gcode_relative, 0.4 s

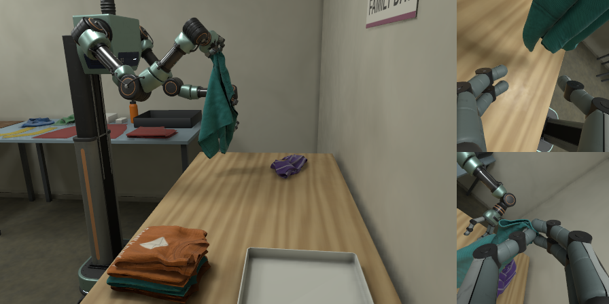R 578 -120 565, 14 95 -26, 61 13 78, 0, tips 0 -5 142, 12 6 145, -12 7 145. L 567 59 196, -2 -80 -60, -80 -35 49, 65, tips 0 42 145, 12 -41 146, -12 -41 146. Base. Camera 874 -1634 565, -16 95 -28, 99 16 -3

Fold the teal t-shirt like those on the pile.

T1 G91 G1 X0.5 Y0.3 Z0.1 A-2.2 B-12.9 C3.5 S0.0
T2 G91 G1 X-13.3 Y-7.1 Z11.7 A-7.3 B-11.5 C-5.9 S61.9
T2 M100 (thumb) 0.0 3.0 0.0
T2 M100 (index) 0.0 -0.6 0.0
T2 M100 (middle) 0.0 -0.6 0.0
